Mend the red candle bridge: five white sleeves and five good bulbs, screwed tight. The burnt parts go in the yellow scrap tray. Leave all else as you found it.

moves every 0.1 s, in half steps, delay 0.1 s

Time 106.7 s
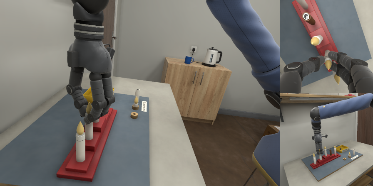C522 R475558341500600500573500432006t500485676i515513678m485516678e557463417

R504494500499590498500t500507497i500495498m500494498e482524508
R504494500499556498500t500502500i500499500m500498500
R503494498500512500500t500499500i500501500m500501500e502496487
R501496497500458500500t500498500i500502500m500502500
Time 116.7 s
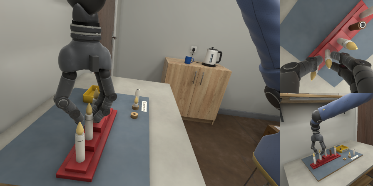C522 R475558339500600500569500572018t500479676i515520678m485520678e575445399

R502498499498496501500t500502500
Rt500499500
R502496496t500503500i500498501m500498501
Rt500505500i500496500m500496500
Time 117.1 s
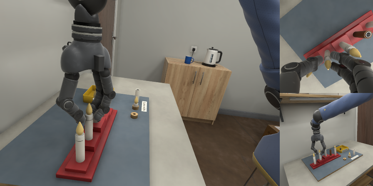C522 R475558339500600500565500576016t500480677i515519678m485519678e575445400

R502496496i500495500m500495500
Rt500505500i500494500m500495500e488512500
Rt500500499i500499500m500499500e484514505
Rt500507497i500494497m500496498e484514505
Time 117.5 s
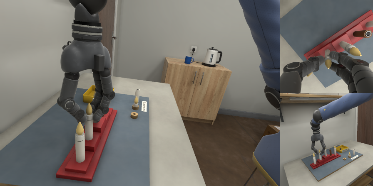C522 R475558339500600500565500576009t500484677i515517679m485516678e574446401

R501498497501502502500t500515493i500488495m500490496e482514506
R502498499501532502500t500519491i500485493m500487494e472524516
R501498502500568500500t500515494i500487495m500489496
R501498502499590498500t500515493i500487495m500489496
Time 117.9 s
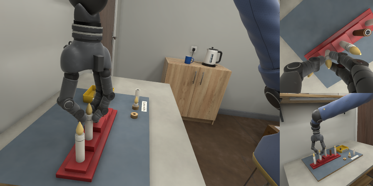C522 R474559339499600500577501563006t500486676i515515678m485514677e570450406

R501498502502598499500t500517492i500486494m500488495e451546528
R503498501502600499500t500519490i500484493m500487494
R503498501502602499500t500519491
R503498501502584499500e477528508
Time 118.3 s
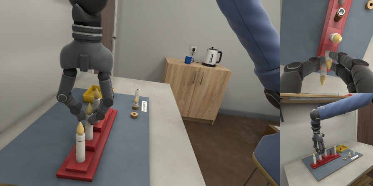C522 R474559340500600500600500494005t500487676i515515678m485514677e561458413

R503498501500560500500
R503498498500544500500
R502498499500540500500e490514499
R503498498500540500500
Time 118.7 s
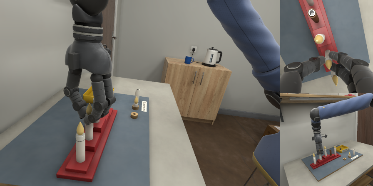C522 R474559340500600500587500450005t500487676i515515678m485514677e559461415

R504498500502540499500e499502494
R504498500502540499500e501496490
R503498498500540500500
R504498500500540500500e490512503
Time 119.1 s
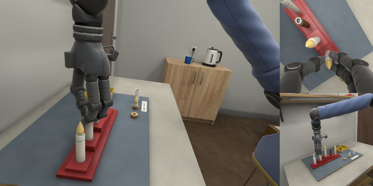C522 R475559341500600500567500426005t500487676i515515677m485514677e559461415

R502498499500496500500
hold
hold
hold
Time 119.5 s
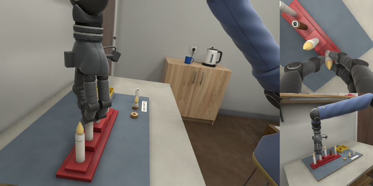C522 R475559341500600500566500425004t500487676i515515677m485514677e559460415

hold
R502498499500508500500
R503498498500514500500t500514493i500488495m500490496
R503496498500510500500t500505498i500496499m500496499
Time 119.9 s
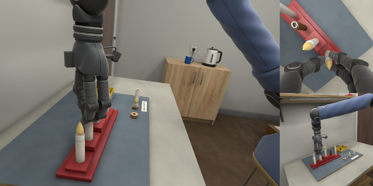C522 R475559341500600500562500421004t500487676i515514677m485514677e559461415

Rt500499500i500501500m500501500
Rt500498500i500502500m500502500
R502494499t500497500i500504500m500503500
Rt500496500i500505500m500504500
R502490496t500491500i500509500m500508500
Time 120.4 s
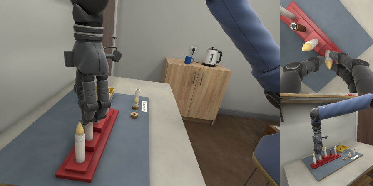C522 R475559341500600500561500420011t500484676i515518678m485518677e559461415

R502476496i500509500m500509500e511486482
R502456499i500504500m500505500e525468472
R504430507501494502500t500497500m500501500e534460471
R504418519501484502500e537460476
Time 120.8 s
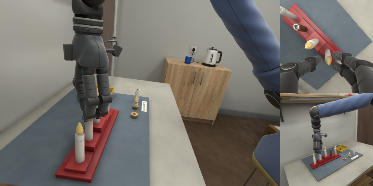C522 R475552341500600500561500421027t500476676i515526678m485525677e565454412

R503420537500466500500t500499501m500499501
R504434555500452500500e534466503
R504456571500440500500i500499500e530472524
R504482579500430500500
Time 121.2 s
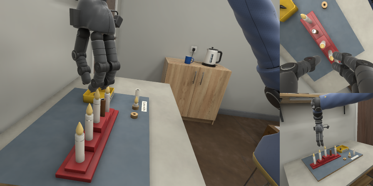C522 R475537349500600500578500437028t500474677i515525678m485525678e572447412

R505498580501428502500e520486546
R507510572501434502500e503502554
R506522550502456499500e489514545
R503528521502480499500e484516525
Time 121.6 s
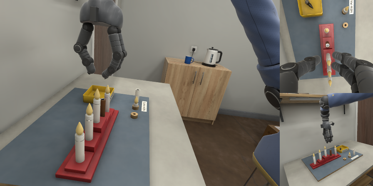C522 R476537368500600499599500489027t500474677i515524678m485524678e576444426

R501520502e488512507
Re495506499
R503496498
hold
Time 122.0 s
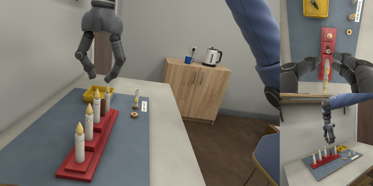C522 R476541369500600500600500494027t500474677i515524678m485524678e575445427

hold
hold
R505516497500502500500
R508536498500504500500
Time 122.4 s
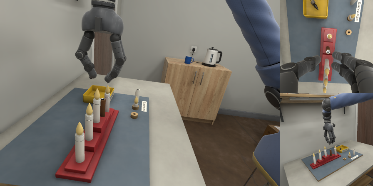C522 R476541370500600500600500494027t500474677i515524678m485524678e575445428

R507548500
R503552498
R502558496e463544533
R502554496t500503500i500497501m500497500e461548536
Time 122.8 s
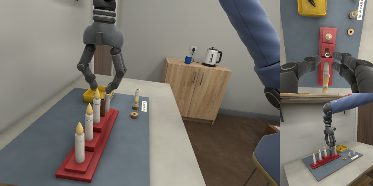C522 R477553370500600500600500492027t500474677i515524678m485524678e570452434

R502548499t500503499i500499500m500497499e470538524
R502534499t500503500i500498500m500497500e482524513
R502518496t500503499i500498499m500497499e490514506
Rt500499500i500500501m500501500
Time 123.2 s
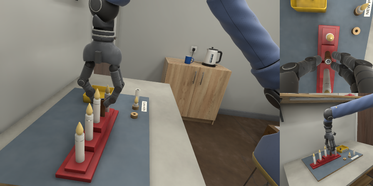C522 R477563370500600500600500492022t500477677i515522678m485522678e565457437

R503498498t500499500i500499500m500499500
Rt500503500i500497500m500497500
Ri500494500m500496500
Rt500504500m500495500
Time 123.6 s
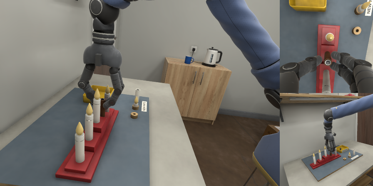C522 R477563370500600500600500492017t500480676i515519678m485519678e565457437

Rt500504500i500495500m500496500
Rt500504500i500494499m500496500
Rt500504500i500494500m500495500
Rt500501500i500499500m500499500
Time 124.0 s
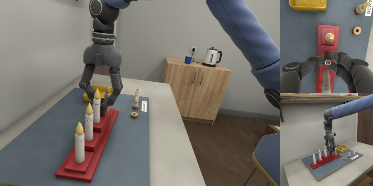C522 R477563370500600500600500492010t500483677i515515678m485516678e565457437

Rt500503499i500498499m500498499
Rt500506497i500496497m500496498
Rt500508496i500494497m500495497
Rt500507497m500495498
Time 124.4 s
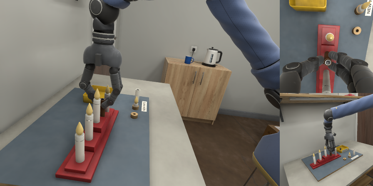C522 R477563370500600500600500492008t500484676i515514678m485515678e565457437

Rt500507497i500494498m500494498
Rt500507498
hold
hold
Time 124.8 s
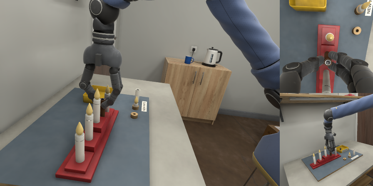C522 R477563370500600500600500492008t500484676i515514678m485514678e565457437

R502474499
R502450499
R502428496
R502418499501500502500
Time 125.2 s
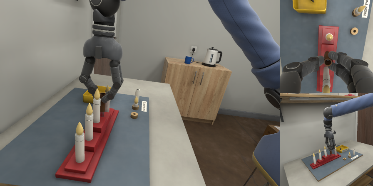C522 R477554370500600500600500492008t500484676i515514678m485514678e569453435

R501412509500494504500
R499414522501482509500e541460490
R495442551505460516500
R493476576508440526500
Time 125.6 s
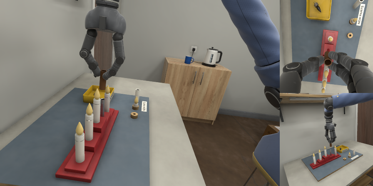C522 R476538376493600501599507508008t500484676i515514678m485514678e578444436

R491494588511432528500e534506612
R489498589515432530500e520530627
R486502589520432530500e520538627
R490502587524432530500e531532614
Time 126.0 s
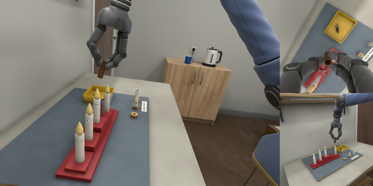C522 R472538396471596502578523558008t500484676i515514678m485514678e586447462

R492512586529434530500e530542612
R492526586530438529500e528548609
R489546580530444524500e514568609
R492558569529452522500e498592609
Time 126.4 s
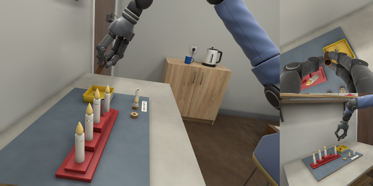C522 R469544415450587503537518591008t500484676i515514678m485514678e592458486

R492570562528458521500e499592598
R492570555527462519500e500590585
R497556539520474514500e497576564
R499542522512486509500e493562543
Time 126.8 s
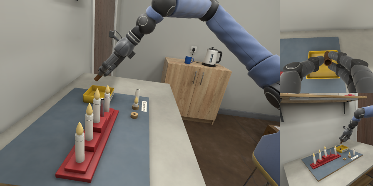C522 R467559428439579504509503600008t500484676i515514678m485514678e592476504

R501522506e492538523
hold
hold
R502496499
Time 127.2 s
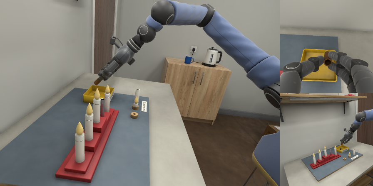C522 R467562429437578504507500600008t500484676i515514678m485514678e591480506

hold
hold
R502496499
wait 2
R501518497
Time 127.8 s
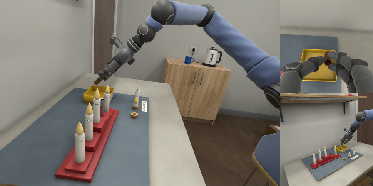C522 R467562429437578504507500600008t500484676i515514678m485514678e591480506

R500540496
R500550496500498500500
R502542496t500505498i500496499m500496499
R503522498t500502500i500499500m500499500
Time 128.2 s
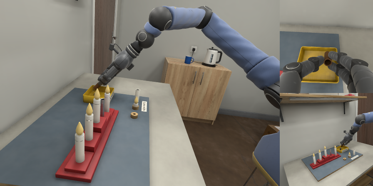C522 R466571429437578504506500600008t500484676i515514678m485514678e588485507

Rt500499500i500501500m500501500
Rt500498500i500502500m500502500
Rt500497499i500503499m500503499
Rt500496500i500504500m500504500
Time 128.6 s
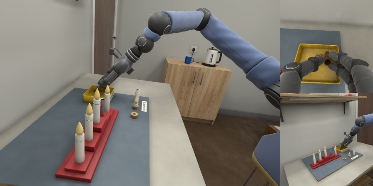C522 R467573429437578504506500600011t500482677i515516678m485516678e588485508

Rt500493500i500508500m500507500
Ri500506500
hold
hold
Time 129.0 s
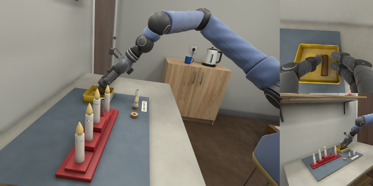C522 R467573429437578504506500600023t500476677i515522678m485522678e588485508

Rm500501500
hold
hold
hold
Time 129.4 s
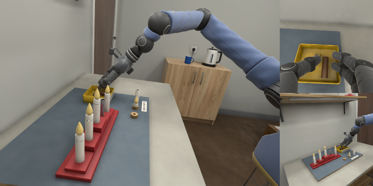C522 R467573429437578504506500600026t500475676i515523678m485524678e588485508

R502496496
hold
R502496496
hold
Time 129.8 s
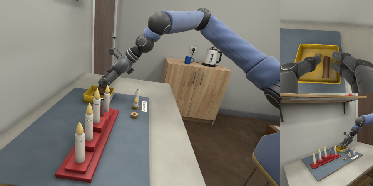C522 R467573429437578504506500600026t500475676i515523678m485524678e588485507

R503496498
hold
R503492498
R505472497497504499500
R514450496493512495500e509478492
R535442493478532485500e511468487
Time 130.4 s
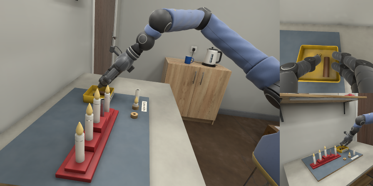C522 R468568429438579504510503599026t500475676i515524678m485524678e590482507

R552446491464552474500e506474487
R562460492459564468500e500480484
R562474492461568469500e499480482
R564486491467572466500e503464473
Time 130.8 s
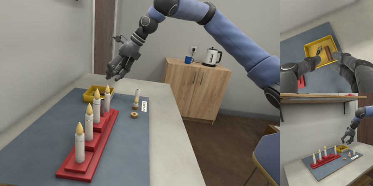C522 R479560427454589503548522585026t500475676i515524678m485524678e591478504

R566492490471572466500e505452465
R565494488476574466500e504454463
R566498490480576465500e505454460
R564500491485576465500e502458460
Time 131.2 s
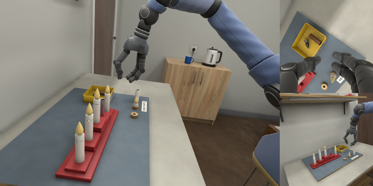C522 R495559425481598501593517533026t500475676i515524678m485524678e593466496

R561502493490572467500e500464463
R543518494496552477500e491488480
R525530495499530487500e484510496
R511524498499514491500e485514502
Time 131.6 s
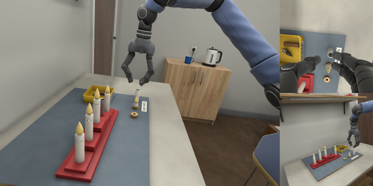C522 R505562424498600501600502494026t500475676i515524678m485524678e593462491

R504508500
R503498498500500500500
hold
R503500498
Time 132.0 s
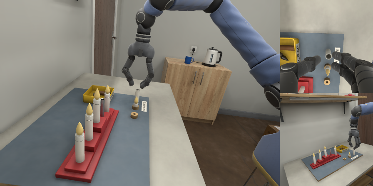C522 R505564424500600500600500492026t500475676i515524678m485524678e592463492

R505516497
R508532498t500503500i500497500m500497500
R506538499t500503499i500498499m500498499
R503532498t500502500i500498500m500497500
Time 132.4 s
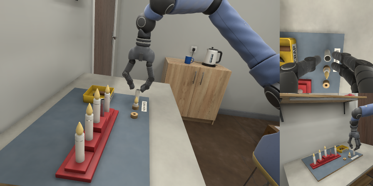C522 R506570424500600500600500492023t500477676i515522678m485522678e590466493

R503516498t500502500
R503502498t500500501
Rt500502500i500499500m500499500
Rt500503500i500498500m500497500
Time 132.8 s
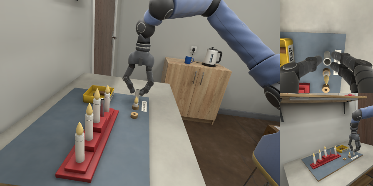C522 R507572424500600500600500492020t500478677i515521678m485521678e590467494

Rt500505500i500496500m500495500
Rt500505500
Rt500505500i500496500m500495500
Rt500505500i500496500m500495500
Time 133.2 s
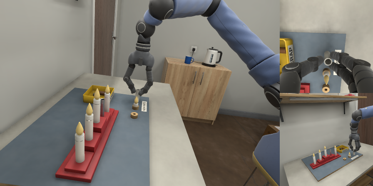C522 R506572424500600500600500492011t500483677i515518678m485516678e590467494

Rt500499500i500496500m500499500
Rt500502499i500499500m500499499
Rt500505498i500498499m500497499
Rt500509497i500497498m500495498
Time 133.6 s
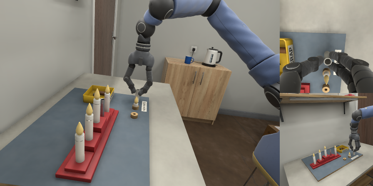C522 R506572424500600500600500492009t500484677i515516678m485515678e590467494

Rt500506498i500497499m500496499
Rt500506498i500496499m500495499
Rt500505498m500495498
hold
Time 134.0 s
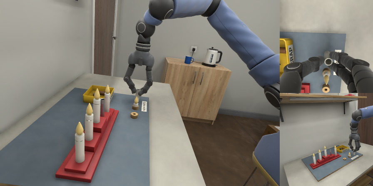C522 R506572424500600500600500492008t500485677i515517678m485515678e590467494

hold
R501474497e506490494
R502448496i500495498e514478488
R502430487t500506497e514470480
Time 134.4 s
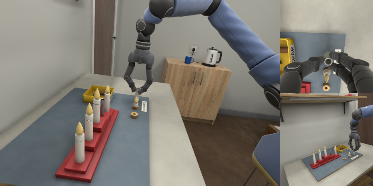C522 R506567424500600500600500492008t500485677i515516678m485515678e592464493

R499422475
R495424452e505450444
R493428432m500495498e503438425
R490432423t500507498e493448423
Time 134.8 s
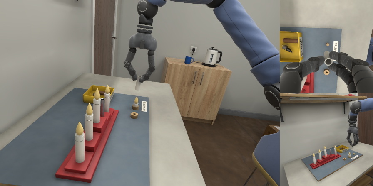C522 R505551415500600500600500492008t500485676i515516678m485515678e594453481

R486436423i500495498e484464428
R477444423e477476428
R469454421e470482423
R459466417e463484415
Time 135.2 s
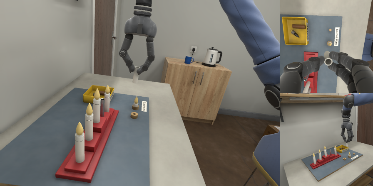C522 R500539398500600500600500492008t500485677i515516678m485515678e590446464

R450476418t500507497i500494498m500494498e470478400
R442486420e467486399
R440494424e455502406
R438502427
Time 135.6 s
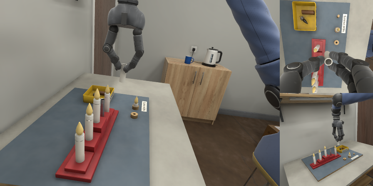C522 R487536380500600501600500492007t500485676i515516678m485515678e582442441

R441506433
R461518453
R484526477
R496518493498498501500
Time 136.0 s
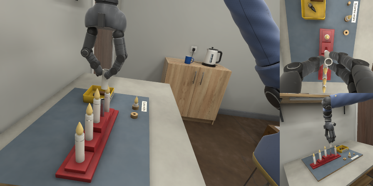C522 R478539370500600501600500492007t500485676i515516678m485515678e575445430

hold
hold
hold
R502512496
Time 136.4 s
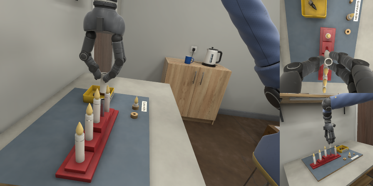C522 R477541370500600500600500493007t500485676i515516678m485515678e574447430

R503528498
R502530499
R502522499
R502516496
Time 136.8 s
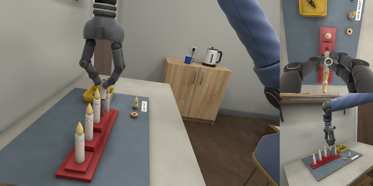C522 R477547370500600500600500492007t500485676i515516678m485515678e571450433

R504512495
R503506498
hold
hold
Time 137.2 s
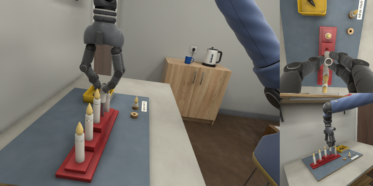C522 R477549370500600500600500492007t500485676i515516678m485515678e571451434

hold
R501516497
R501536497
R499544498
